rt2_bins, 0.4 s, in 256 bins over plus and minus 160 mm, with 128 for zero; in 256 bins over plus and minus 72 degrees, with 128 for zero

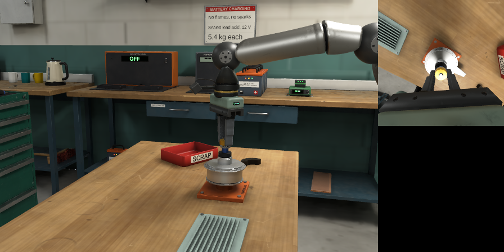R 600 72 150, 0 0 -100, 61 -79 0, 28. Camera 418 1104 406, 26 -94 -21, -96 -27 0

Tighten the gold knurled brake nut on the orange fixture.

0 128 128 128 128 128 127 162
